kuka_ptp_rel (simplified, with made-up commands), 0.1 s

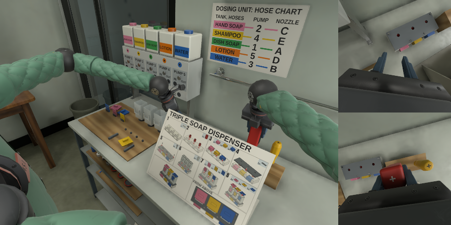R joints 87 53 -88 103 -107 77 -128, 854 -289 201, 33 1 -94, 1 -100 -1, 42. L joints 86 42 -97 110 65 -56 37, 804 62 141, 41 -32 -86, -63 -78 -1, 42. Torso joints 619. Base. Camera 163 -458 669, 62 58 -52, 68 -73 0

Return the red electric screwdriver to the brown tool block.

R: PTP_REL {A1 -0.41, A2 -0.02, A3 -0.14, A4 -0.08, A5 -0.36, A6 -0.40, A7 0.07}
R: GRIP(32.0)
L: PTP_REL {A1 1.26, A2 0.43, A3 -0.30, A4 -1.40, A5 6.58, A6 -3.12, A7 -10.73}
L: GRIP(55.1)
